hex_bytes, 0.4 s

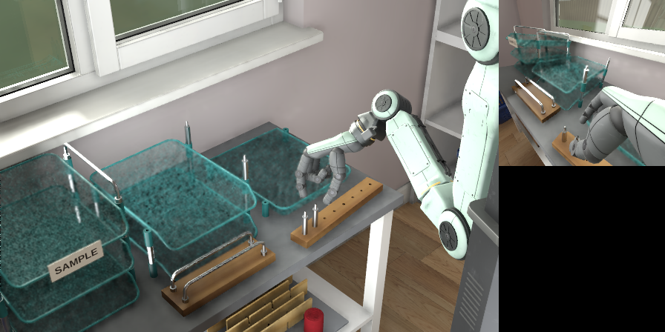R 131 921 1248, -21 90 -39, -88 0 48, 23, tips 20 27 149, 20 85 150, 8 52 89, -14 48 80. Base. Camera 1032, -1 56 83, 100 3 0

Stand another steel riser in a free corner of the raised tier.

7957EF8D6800800800DED8028508008017BE7FE800800800800800800800800800
